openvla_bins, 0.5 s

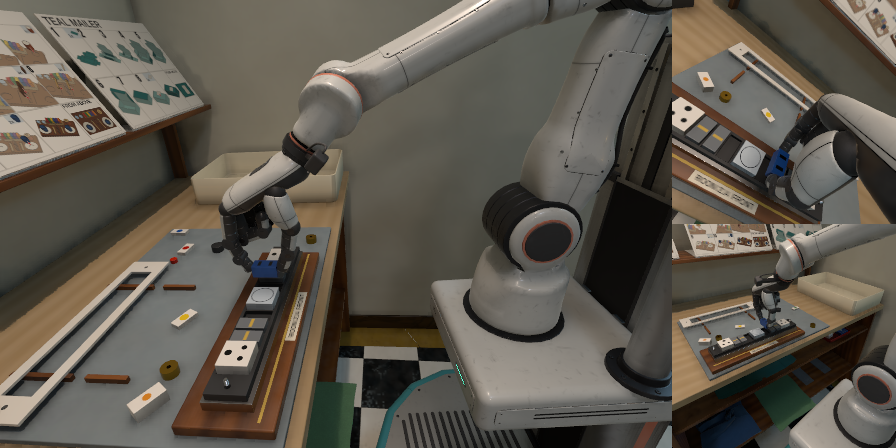R -123 65 610, 5 89 45, -100 1 10, 22, tips 22 36 176, 22 96 178, 9 64 89, -14 60 80, -31 59 72. Base. Camera 429, -6 -89 -45

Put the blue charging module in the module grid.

130 140 130 129 128 128 13 128 128 128 128 128 128 128 128 128 128 128 128 128 128 128 128 128 128
